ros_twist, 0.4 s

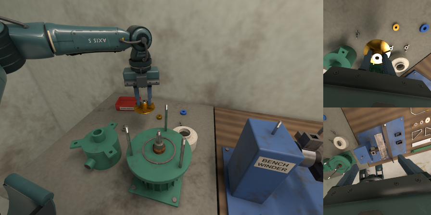R 423 -201 382, 0 0 -100, 0 -100 0, 110. L 494 249 148, 0 0 -100, 47 -89 0, 29. Base. Head 21 34. Camera 112 32 419, 77 30 -57, 36 -93 0

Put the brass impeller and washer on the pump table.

right_twist: {linear: {x: 0.000, y: 0.000, z: 0.000}, angular: {x: 0.00, y: 0.00, z: 0.00}}
right_gripper: {position: 0.110}
left_twist: {linear: {x: 0.025, y: 0.020, z: -0.213}, angular: {x: 0.00, y: 0.00, z: 0.00}}
left_gripper: {position: 0.000}
cmd_vel: {linear: {x: 0.000, y: 0.000}, angular: {z: 0.000}}
head: {pan: 0.00, tilt: 0.00}
